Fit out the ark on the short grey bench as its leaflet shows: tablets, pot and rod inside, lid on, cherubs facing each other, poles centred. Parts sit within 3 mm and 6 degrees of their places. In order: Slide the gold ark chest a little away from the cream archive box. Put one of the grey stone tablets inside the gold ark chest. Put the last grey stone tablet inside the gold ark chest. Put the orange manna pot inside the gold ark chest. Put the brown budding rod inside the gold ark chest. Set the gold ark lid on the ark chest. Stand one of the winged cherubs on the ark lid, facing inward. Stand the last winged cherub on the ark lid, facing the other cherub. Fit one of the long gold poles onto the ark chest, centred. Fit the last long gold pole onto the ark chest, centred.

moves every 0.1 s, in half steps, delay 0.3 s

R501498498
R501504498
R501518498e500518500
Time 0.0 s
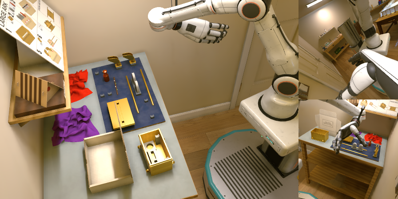C550 R561707546556539573575513435136t521485675i530648677m506649678r482650673l460647646e582642477

R503534500e500536500
R503544500e500544500
R501546498e499544502
R501544498e500542500
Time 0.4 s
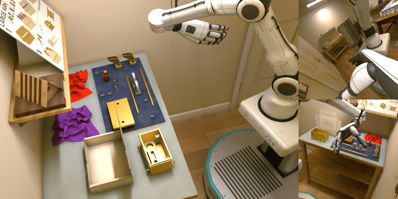C550 R561711546556539573575512435136t521485675i530648677m506649678r482650673l460647646e582646477

R503530497e504538498
R503512497e504522498
hold
hold
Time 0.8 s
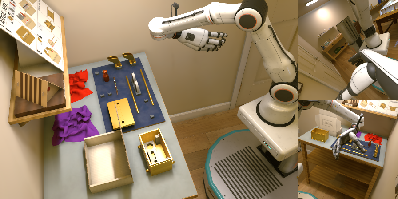C550 R561721546556539573575512435136t521485675i530648677m506649678r482650673l460647646e582655477

hold
hold
hold
Ri499500500m500491500r500498500
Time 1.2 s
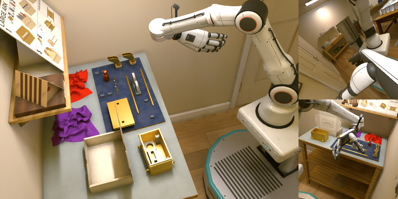C550 R561721546556539573575512435136t521485675i530648677m506649678r482650673l460647646e582656477

Ri496500500m500463493r500472500l501489505
Ri493500499m501428466r501427480l505450508
Ri493500499m503427436r503413438l510414480
Rm503455443r503442426l509423439
Rr502480450l506461437
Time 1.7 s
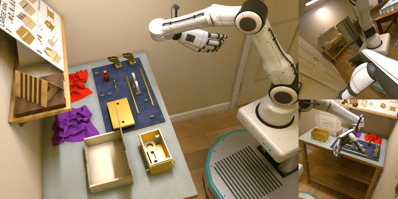C550 R561721546556539573575513435122t521485675i526648677m505607669r482615671l462629653e582656477

Rm500497490l501494462
Rm500499493r501500497
Rr501500497l501500497
Rr500500497l501500498
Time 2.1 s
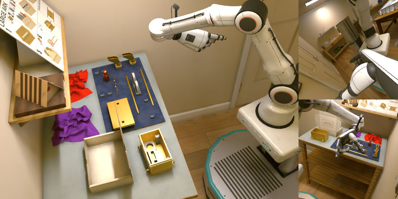C550 R561721546556539573575513435099t521484675i522648676m508562611r485556600l470554591e582656477

Rr500500497l501501498
Rl500501498
Rr500501498
Rr500501498l500501499
Rl500501499
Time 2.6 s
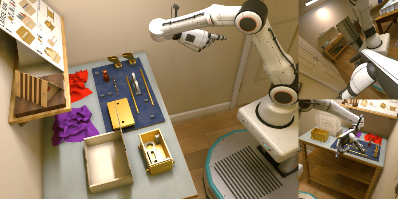C550 R561721546556539573575512435099t521484675i522648676m508562606r486556595l470555586e582656477

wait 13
R498498490492494501500t500503501i500490502
R494496482483488501500t500508501i500488502
R492494472477482502500t500511501
R491494468473478501500t500506500i500495500
R489492467470476501500t500505500
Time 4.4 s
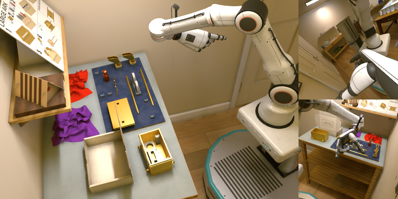C550 R560721545554542573577510437095t521486676i522643677m508562606r486557594l470555585e584655475

R488492468470476501500t500503501i500496501m500500499r500500499
R488494468472476502500t500503500i499500500
R488494468472476502500i500501500
R488494468472476502500
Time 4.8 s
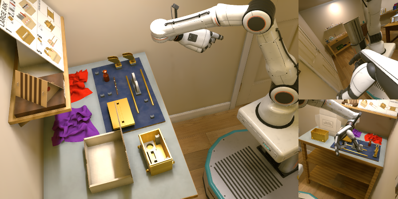C550 R557720539542557571587499450081t522496676i522635678m508562606r486557594l470555585e589650469

R488494468472474502500i500501500
R488494468473474503500
R488496468473474503500
R489496470473474503500
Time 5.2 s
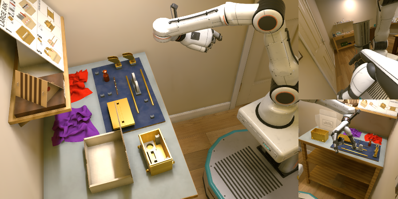C550 R553720531528572563594491468079t522498676i522635678m508562605r486557594l470555585e596647465

R488496468473474503500
R488494468473474503500
R486494470473472503500
R486496470476472503500
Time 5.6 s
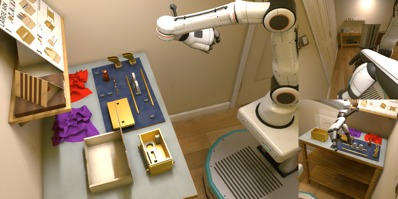C550 R549720524515584552599489490079t522498676i521635678m508562605r486557594l470555585e603644461

R485496468476472503500
R485496468476470503500
R486496470476472503500
R485498468476470503500
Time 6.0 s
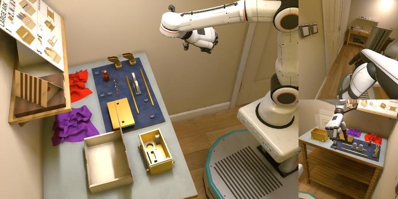C550 R545720517504593536599491513079t522498676i521635678m508562605r486557594l470555585e609642458

R484498470478470504500
R485498468478470504500
R485498468478470504500
R482498469479468506500
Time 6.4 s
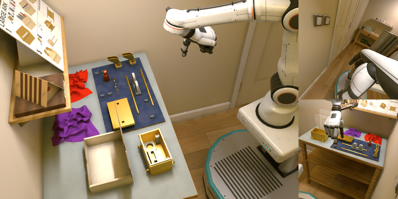C550 R541720509495598519593498536079t522498676i521635678m508562605r486557594l470555585e615641457

R482498469479468506500
R483498467480468504500
R483498467482468506500
R482498466482468506500
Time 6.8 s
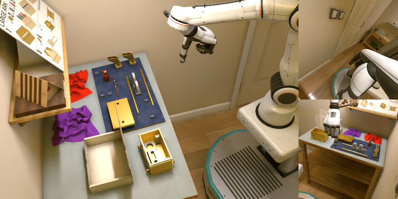C550 R537720501490599501582508556079t522498676i521635678m508562605r486557594l470555585e620640455

R481498467482468506500
R481500467483466507500
R481498467483466507500
R482498466483466507500
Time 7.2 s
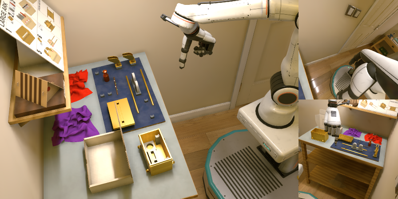C550 R533720493489598484566519572079t522498676i521635678m508562605r486557594l470555585e623640455

R481500467486468507500
R489500480490482505500
R497498495497494503500
R502498501
